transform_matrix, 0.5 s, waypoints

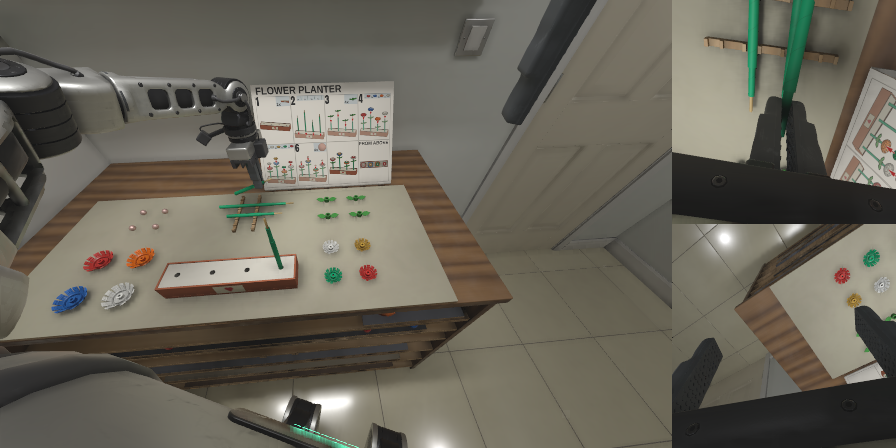R 318 -123 409, 0 0 -100, 0 100 0, 110. L 535 346 101, -5 -6 -100, 97 23 -6, 7. Base. Camera 117 20 469, 65 17 -74, 26 -97 0
right matrix: -1.000 -0.001 -0.001 0.318 -0.001 1.000 0.001 -0.123 0.001 0.001 -1.000 0.409; gripper: 0.110
left matrix: -0.236 0.971 -0.048 0.535 0.970 0.232 -0.065 0.346 -0.051 -0.062 -0.997 0.101; gripper: 0.007
base: 0.000 0.000 0.000

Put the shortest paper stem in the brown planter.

right matrix: -1.000 0.000 0.000 0.318 0.000 1.000 0.000 -0.123 0.000 0.000 -1.000 0.409
left matrix: -0.098 0.995 -0.019 0.418 0.791 0.067 -0.608 0.312 -0.603 -0.075 -0.794 0.140; gripper: 0.000
